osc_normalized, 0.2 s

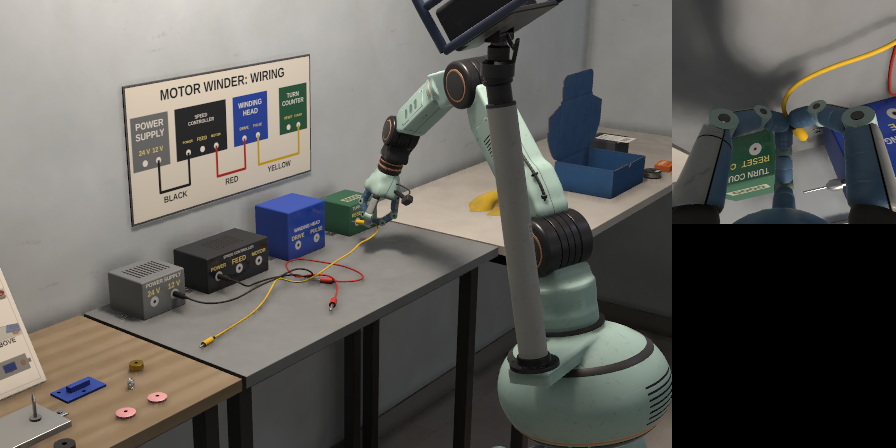R 543 -179 861, 27 10 -96, 64 72 26, 2, tips 0 -3 132, 11 7 133, -9 5 132. Base. Camera -852 1686 1616, 60 -74 -31, -78 -63 0

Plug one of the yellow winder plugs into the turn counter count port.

[0.061, -0.321, -0.052, 0.001, -0.004, -0.181, 1.00, 0.000, 0.000, 0.000, 0.000, 0.000, 0.000, 0.000, 0.000, 0.000, 0.000, 0.000, 0.000]
